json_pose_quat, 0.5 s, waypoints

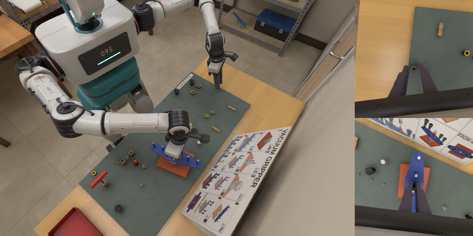R 558 -9 104, 0 0 -100, 42 -91 0, 9. L 393 419 49, 19 9 -98, 42 -91 0, 30. Base. Camera 774 -196 863, -39 33 -86, 67 74 -2
{"right": {"position": [0.558, -0.009, 0.104], "rotation": [0.000, 0.976, 0.217, -0.001], "gripper": 0.009}, "left": {"position": [0.393, 0.419, 0.049], "rotation": [0.023, -0.971, -0.215, -0.104], "gripper": 0.030}, "base": [0.000, 0.000, 0.000]}

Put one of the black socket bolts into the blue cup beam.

{"right": {"position": [0.558, -0.009, 0.096], "gripper": 0.000}}
